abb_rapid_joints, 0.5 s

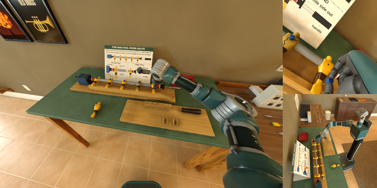R joints 75 34 -68 96 44 -88 64, 643 -100 108, 1 0 -100, 98 -18 0, 1, tips 18 36 106, 18 59 108, 6 45 62, -10 43 56, -22 42 51. Torso joints 654. Base. Head 0 44. Camera 145 -11 529, 71 0 -70, 0 -100 -1
MoveAbsJ [74.8,34.3,-68.4,95.8,43.7,-88.2,64.3], vmax, fine, tool0;
g_MoveTo 0.9;
Set_thumb [17.9,36.4,105.8];
Set_index [18.2,59.2,108.0];
Set_middle [6.5,45.3,62.4];
Set_ring [-10.0,42.6,55.8];
Set_little [-21.8,41.6,50.9];
Set_torso [654.2];
Set_base [0.0,0.0,0.0];
Set_head [-0.1,44.0];

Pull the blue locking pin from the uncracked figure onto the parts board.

MoveAbsJ [68.5,39.0,-70.5,114.0,39.8,-94.2,75.8], vmax, fine, tool0;
g_MoveTo 0.5;
Set_thumb [18.9,43.5,102.7];
Set_index [20.2,51.1,104.0];
Set_middle [6.5,44.5,62.9];
Set_ring [-10.2,42.8,55.4];
Set_little [-21.4,41.6,50.9];
Set_torso [655.7];
Set_base [-0.1,-0.1,0.0];
